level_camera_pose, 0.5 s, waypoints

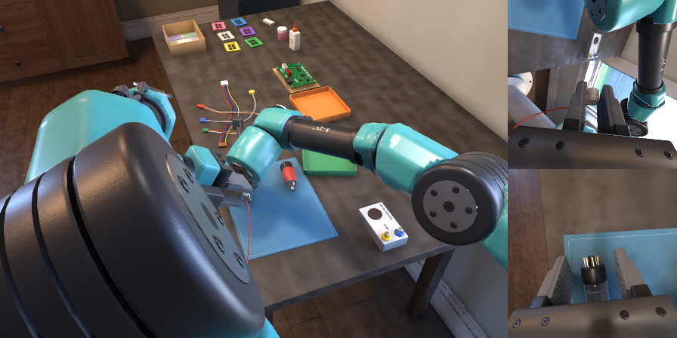R -66 681 698, -22 81 54, 93 0 37, 54. L -48 482 463, 71 61 35, 53 -79 29, 17. Camera 708, -3 69 73, 100 4 0
R483670424478581554593500537054 L488620366571561535553421529017

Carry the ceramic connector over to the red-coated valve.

R486662423480582554593500536054 L488620366571561535553421529000
